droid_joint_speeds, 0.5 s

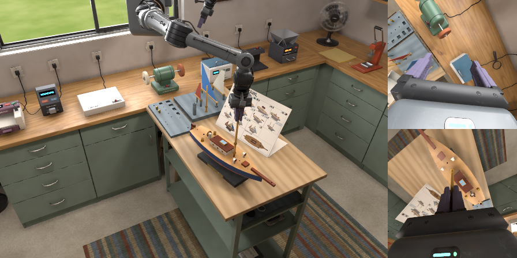R joints 104 62 -127 72 -68 14 -3, 488 -562 370, 0 0 -100, -97 -22 0, 9. L joints -23 130 0 128 -62 26 124, 266 428 459, -34 5 -94, 21 98 -3, 94. Torso joints 773. Base. Camera 363 -1795 1237, -5 79 -61, 100 7 0

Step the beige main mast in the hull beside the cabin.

[-0.07, 0.01, 0.10, -0.02, -0.02, -0.04, -0.02, 1.00, 0.01, 0.00, 0.00, 0.00, -0.01, 0.01, 0.00, 0.00, -0.004, 0.000, 0.000, 0.000]
